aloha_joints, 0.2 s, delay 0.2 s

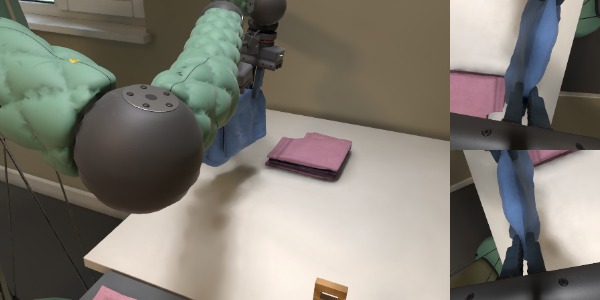R joints 74 28 -88 118 73 -75 27, 599 102 240, 3 29 -96, 89 -44 -11, 7. L joints 73 52 -83 117 84 -91 -52, 653 211 239, -13 -2 -99, -89 44 11, 8. Torso joints 781. Base. Camera 665 -806 622, -7 88 -47, 100 8 0
[1.274, 0.908, -1.445, 2.036, 1.474, -1.590, -0.904, 0.08, 1.296, 0.481, -1.534, 2.067, 1.272, -1.308, 0.479, 0.07, 0.781, 0.000, 0.000, 0.000]

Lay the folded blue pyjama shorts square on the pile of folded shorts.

[1.309, 0.978, -1.446, 2.003, 1.515, -1.608, -0.990, 0.06, 1.326, 0.382, -1.521, 1.975, 1.319, -1.315, 0.472, 0.05, 0.780, 0.000, 0.000, 0.000]
